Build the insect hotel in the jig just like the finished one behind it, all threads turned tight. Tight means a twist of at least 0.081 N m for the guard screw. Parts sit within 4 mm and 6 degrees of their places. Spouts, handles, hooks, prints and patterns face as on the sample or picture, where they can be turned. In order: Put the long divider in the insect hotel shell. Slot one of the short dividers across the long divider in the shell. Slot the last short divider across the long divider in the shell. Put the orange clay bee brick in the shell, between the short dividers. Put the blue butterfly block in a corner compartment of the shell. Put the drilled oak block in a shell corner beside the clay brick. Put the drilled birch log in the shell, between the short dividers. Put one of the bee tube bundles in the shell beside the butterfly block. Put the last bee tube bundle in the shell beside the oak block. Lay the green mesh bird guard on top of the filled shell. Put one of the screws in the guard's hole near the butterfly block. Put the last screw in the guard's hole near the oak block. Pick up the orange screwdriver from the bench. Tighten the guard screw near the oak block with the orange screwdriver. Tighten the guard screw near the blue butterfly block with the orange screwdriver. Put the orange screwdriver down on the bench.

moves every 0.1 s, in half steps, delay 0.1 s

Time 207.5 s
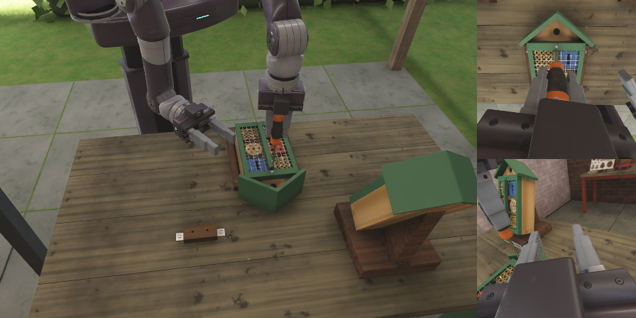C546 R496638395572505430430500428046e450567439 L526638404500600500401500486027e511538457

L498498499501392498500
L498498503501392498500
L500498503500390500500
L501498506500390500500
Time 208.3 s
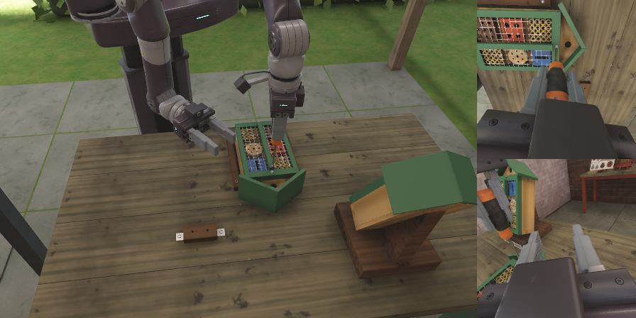C546 R496638395572505430430500428046e450567439 L526638404500600500516500401027e511538457

L500508503500434500500
L500516503500482500500
L499512502498540499500
L498504503498586499500
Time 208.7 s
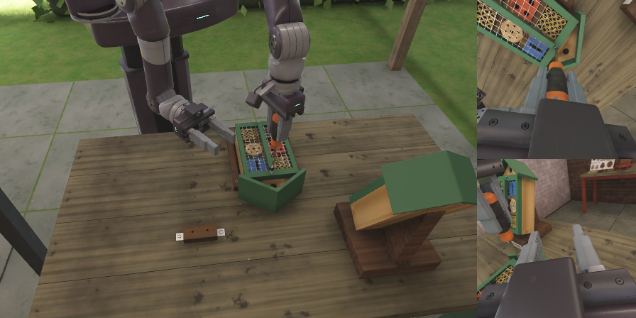C546 R496638395572505430430500428046e450567439 L526640404499600500548500412027e512539457

L498504499500608500500
L500504500500612500500
L497504500500612500500
L496504502498612499500
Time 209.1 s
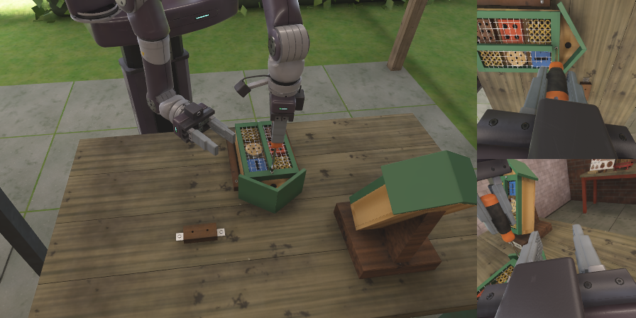C546 R496638395572505430430500428046e450567439 L526640403499600500476500403027e511540457

L496504502498614499500
L499504502499612502500
L497504500500612500500
L497504500500612500500
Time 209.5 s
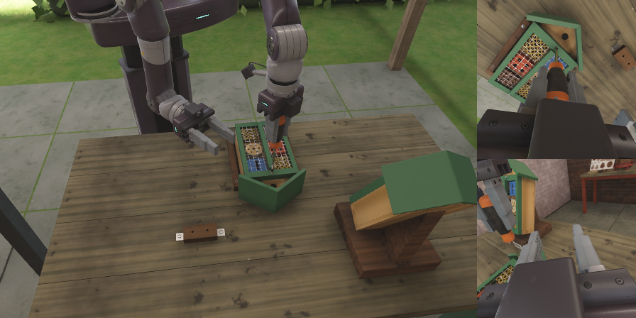C546 R496638395572505430430500428046e450567439 L526640403499600500413500451027e511540457

L495504504498612499500
L498504506497614500500
L499504504499614502500
L498504503500612500500
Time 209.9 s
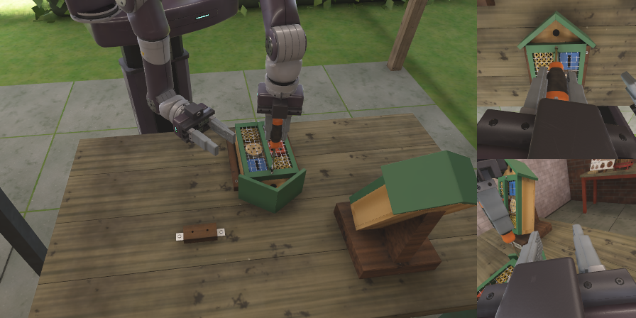C546 R496638395572505430430500428046e450567439 L525640403500600500404500529027e511540457

L499504502500612500500
L496504505498614499500
L501504506497614500500
L498504506498614499500
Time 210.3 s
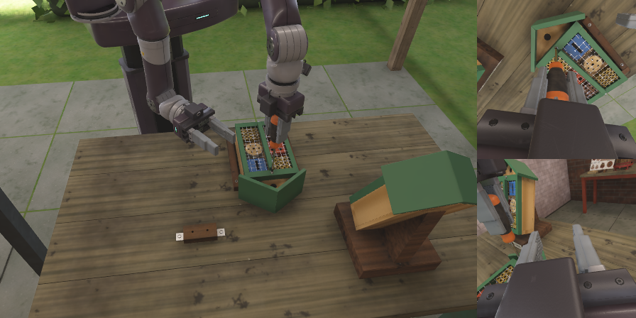C546 R496638395572505430430500428046e450567439 L525640404500600500455500589027e511539457

L500504503500612500500
L500504503500614500500
L500502503500612500500
L498502503498612499500
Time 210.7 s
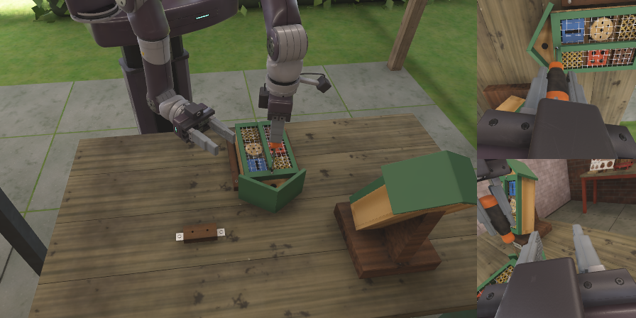C546 R496638395572505430430500428046e450567439 L526640404499600501532500595027e511540457

L501502506497614500500
L501502506497606500500
L499502502500568500500
L497502500501528498500
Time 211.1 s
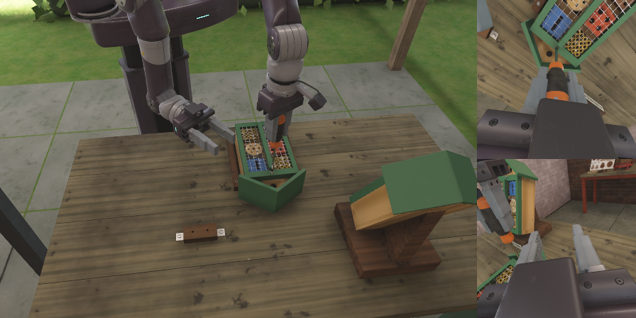C546 R496638395572505430430500428046e450567439 L526640404500600500588500547027e511539457

hold
hold
L502492504499498502500
L502482504499486502500
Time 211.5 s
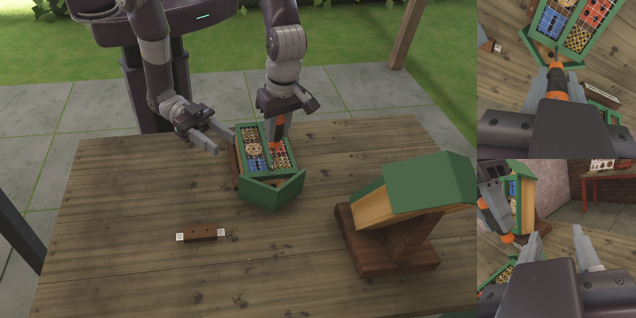C546 R496638395572505430430500428046e450567439 L526640404500600500591500542027e511539457

L498484503500450500500
L494490501501414498500
L494496501501396498500
L498498503500392500500
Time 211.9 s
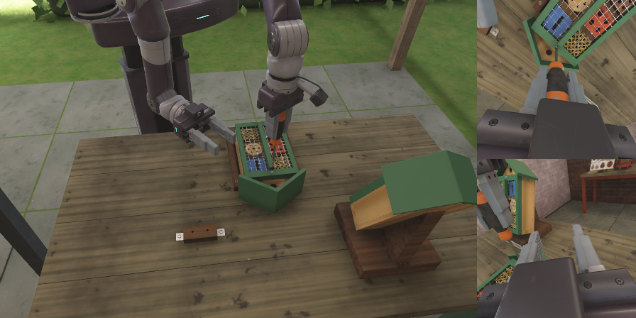C546 R496638395572505430430500428046e450567439 L526638404500600500564500577027e511538458

L499498502500390500500
L499498502500390500500
L497498500501390498500
L497498500501390498500
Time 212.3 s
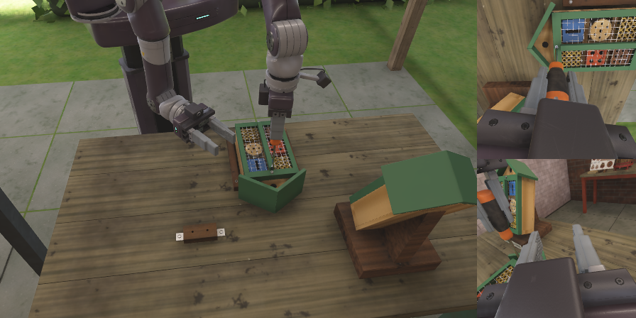C546 R496638395572505430430500428046e450567439 L525638404500600500500500600027e511538458

L500498500502390501500
L499498502500390500500
L500498500500392500500
L500498500500390500500
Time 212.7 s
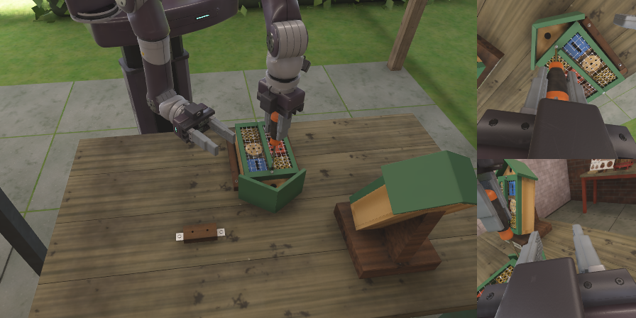C546 R496638395572505430430500428046e450567439 L525638404500600500422500562027e511538457

L500498503500390500500
L499496502501390498500
L500496503500390500500
L502498501500390500500
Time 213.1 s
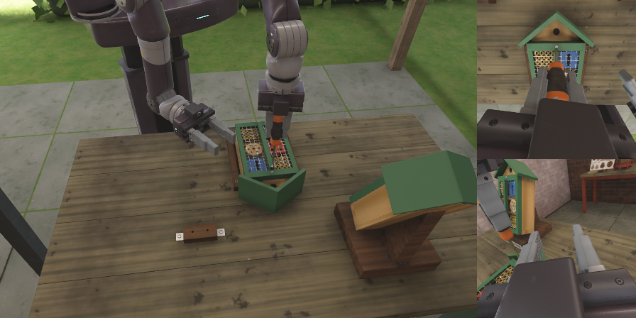C546 R496638395572505430430500428046e450567439 L525638403500600500401500487027e511538457

L502498501500390500500
L500498503500390500500
L500498503500392500500
L500498503500390500500
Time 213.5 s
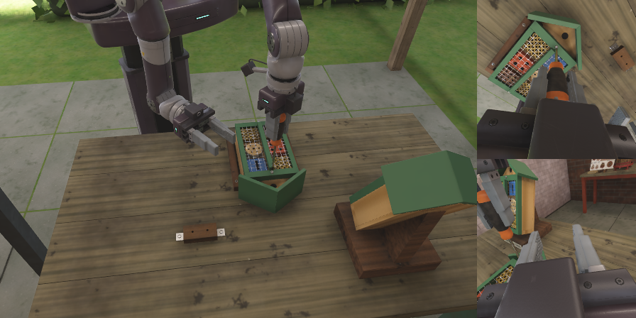C546 R496638395572505430430500428046e450567439 L526638403500600500440500420027e511538457

L500498503500390500500
L499498504500390500500
L499496504500390500500
L499498502501398498500
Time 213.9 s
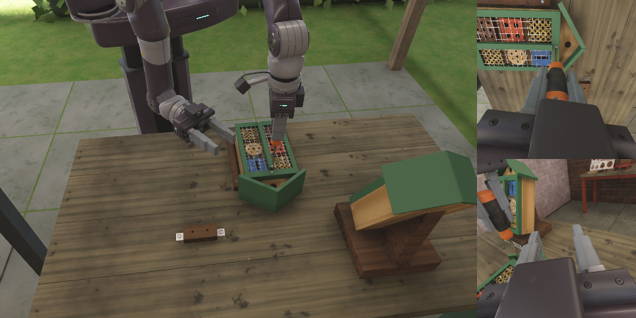C546 R496638395572505430430500428046e450567439 L526638404500600500516500401027e511538458

L499508502501434498500
L499518502500482500500
L500514503499540502500
L502504501499586502500
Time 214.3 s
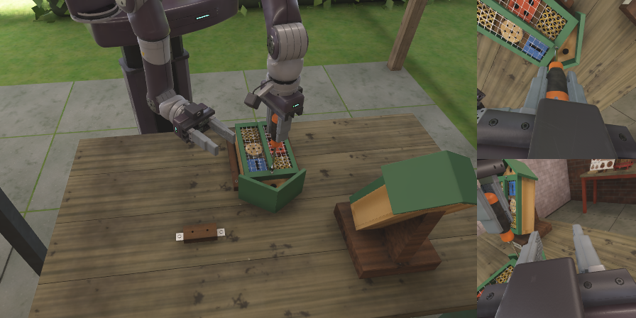C546 R496638395572505430430500428046e450567439 L526640403500600500548500412027e511540457

L498502499500608500500
L498502503498612499500
L496502502498612499500
L497502500500612500500
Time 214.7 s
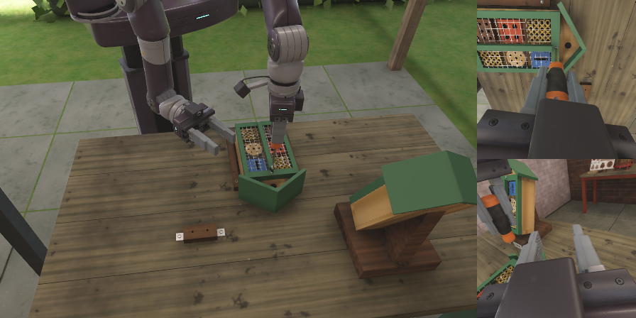C546 R496638395572505430430500428046e450567439 L526640403500600500476500403027e511540457

L499502502500614500500
L499502502499612502500
L499502502499612502500
L497502500500614500500
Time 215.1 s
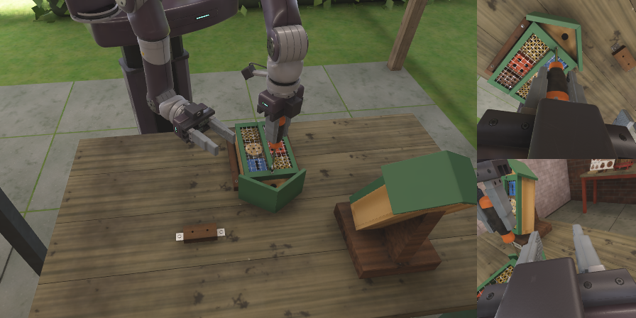C546 R496638395572505430430500428046e450567439 L526640403500600500413500451027e511540457

L495502504498612499500
L495502504498612499500
L500502503499614502500
L499502504499612502500
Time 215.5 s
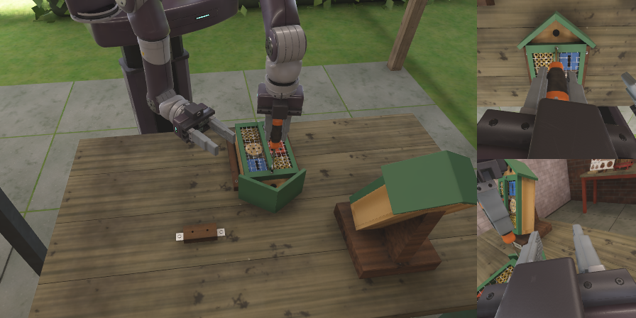C546 R496638395572505430430500428046e450567439 L525640403500600500404500529027e511540457

L498502506497612500500
L496502505498612499500
L499502502500612500500
L499502502500614500500
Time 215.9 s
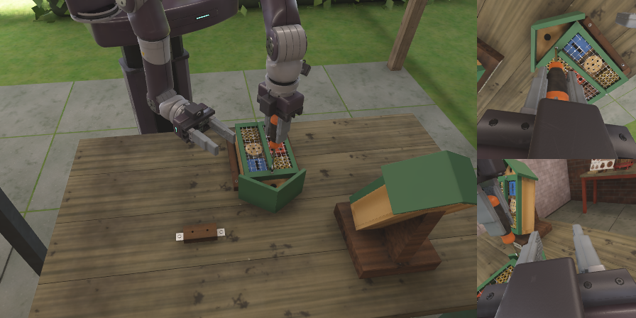C546 R496638395572505430430500428046e450567439 L525640404500600500445500584027e511540457

L500502503499614502500
L499502504497612500500
L499502504497612500500
L498502503498612499500
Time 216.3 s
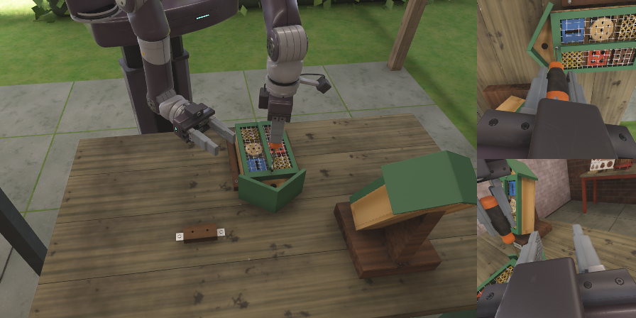C546 R496638395572505430430500428046e450567439 L526640404500600500532500595027e511540457

L499502502500614500500
L502502504499606502500
L500502503499568502500
hold
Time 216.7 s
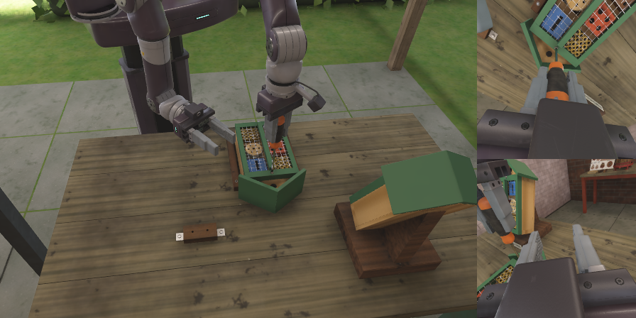C546 R496638395572505430430500428046e450567439 L526640404500600500588500547027e511540457

hold
hold
L499500502500496500500
L499496502500490500500
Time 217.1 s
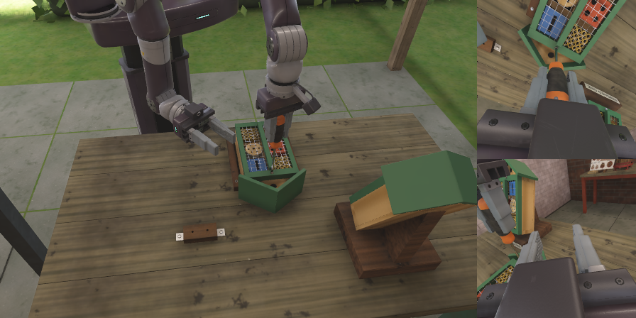C546 R496638395572505430430500428046e450567439 L526640404500600500590500544027e511540457

L498490503
L498482503500490500500
L498484503500454500500
L499492502500414500500
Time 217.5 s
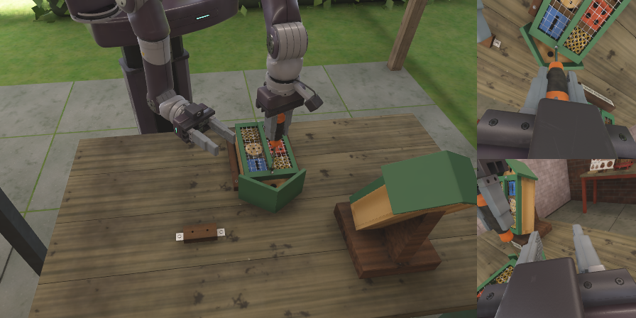C546 R496638395572505430430500428046e450567439 L526638404500600500581500558027e511538458

L500498503500396500500
L497498500501392498500
L497498500501392498500
L497498500501390498500
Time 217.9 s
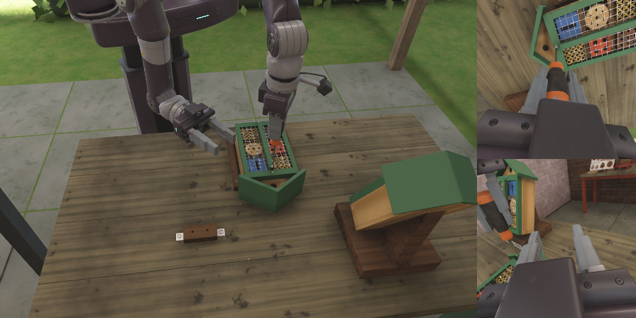C546 R496638395572505430430500428046e450567439 L525638404500600500518500598027e511538457

L499498502500390500500
L499498502500390500500
L499498502500390500500
L499498502500390500500
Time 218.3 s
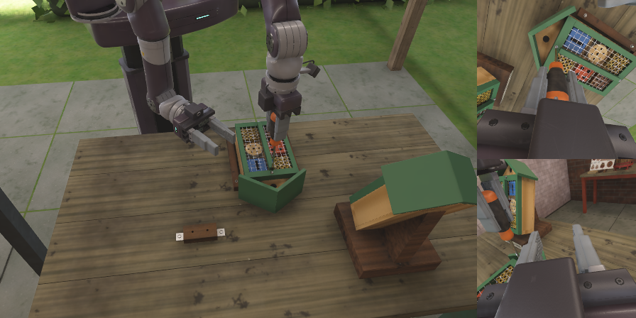C546 R496638395572505430430500428046e450567439 L525638404500600500442500581027e511538457

L497498500501392498500
L497498500501392498500
L502498501500390500500
L502496501500390500500
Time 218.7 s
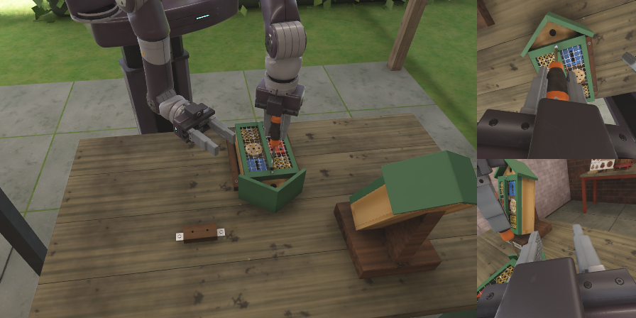C546 R496638395572505430430500428046e450567439 L525638403500600500401500516027e511539457

L500496503500390500500
L500498503500390500500
L502498501500392500500
L502498501500392500500
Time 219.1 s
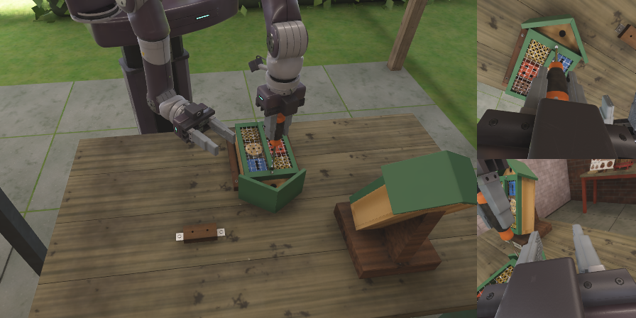C546 R496638395572505430430500428046e450567439 L526638403500600500420500441027e511539457

L500498503500390500500
L500498503500390500500
L502498504500390500500
L501498506500390500500
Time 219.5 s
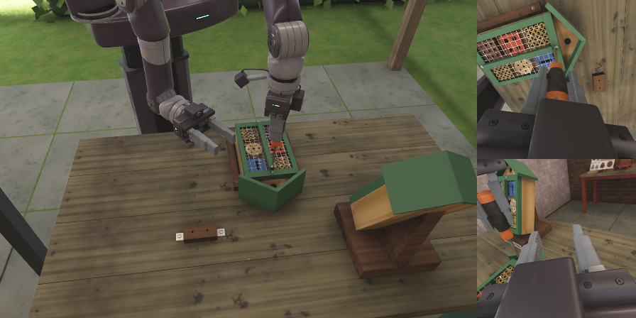C546 R496638395572505430430500428046e450567439 L526638403500600500486500401027e511539457

L499498504500390500500
L498498503501398498500
L499508502501434498500
L499516502500482500500
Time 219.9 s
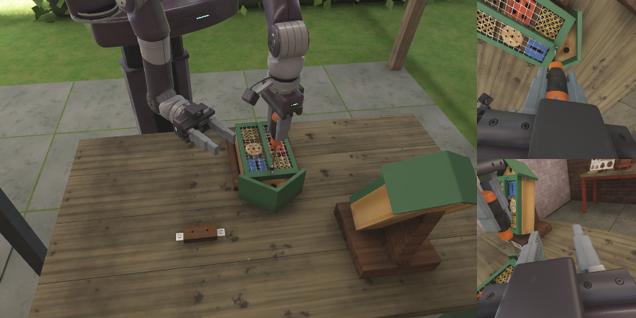C546 R496638395572505430430500428046e450567439 L526639404500600500551500414027e511539457

L502512501499534502500
L499504502500564500500
L499502502500550500500
hold
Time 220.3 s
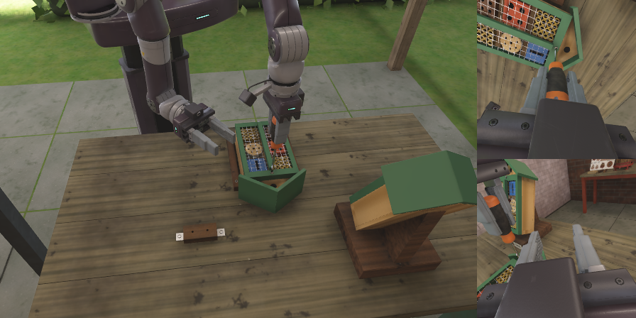C546 R496638395572505430430500428046e450567439 L526640403500600500524500403027e511540457

L500502503500504500500
hold
L500502503500508500500
L499502502500542500500
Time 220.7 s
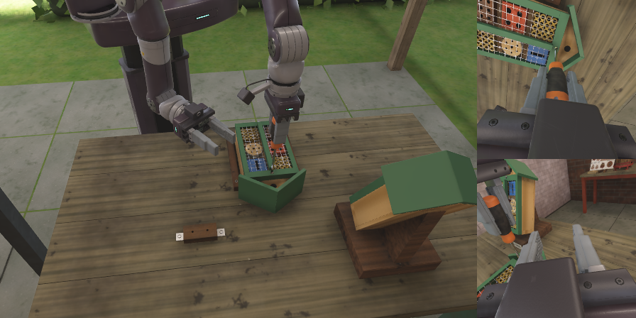C546 R496638395572505430430500428046e450567439 L526640403499600500521500402027e512540457

L498502503498578499500
L498502503498598499500
L497502500500602500500
L499502502500602500500
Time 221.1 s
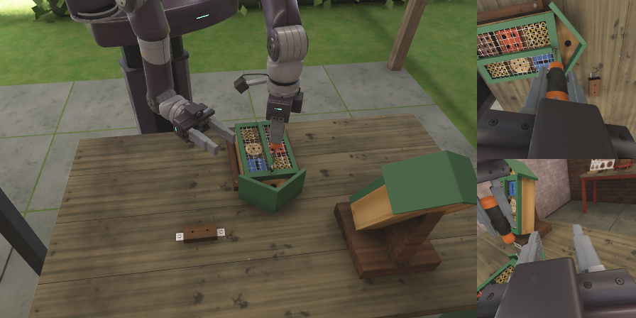C546 R496638395572505430430500428046e450567439 L526640403500600500459500409027e511540457

L497502500500594500500
L499502502500562500500
hold
hold
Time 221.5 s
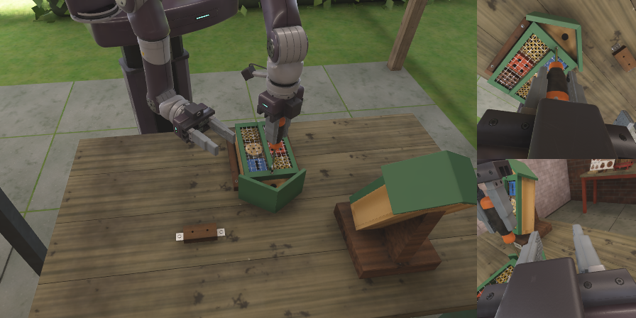C546 R496638395572505430430500428046e450567439 L526641403500600500424500436027e511541457

hold
L498502503498546499500
L495502504498592499500
L497502500500612500500
